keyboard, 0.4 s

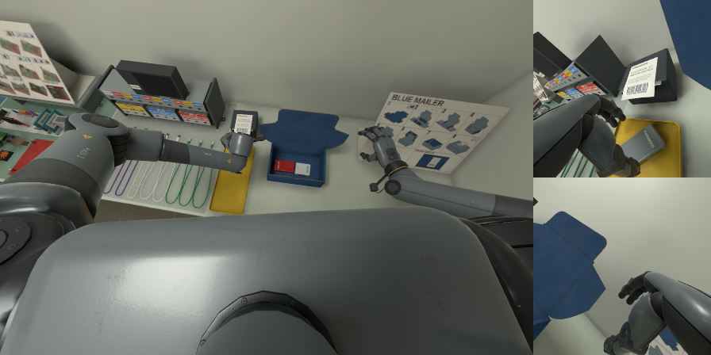R 371 585 366, -16 73 66, -17 -68 71, 68, tips 17 5 123, 27 89 125, 6 89 125, -16 89 121. L -137 706 416, -3 100 0, 58 2 -81, 67, tips 17 -5 123, 27 -88 125, 6 -88 125, -16 -89 121. Base. Head -3 69. Camera 1568, 0 93 36, 100 0 0

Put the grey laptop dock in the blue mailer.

R> x1 L> d2 f39 w1 e1 x7 thumb 1 -2 0 index 0 3 1 middle 0 3 0
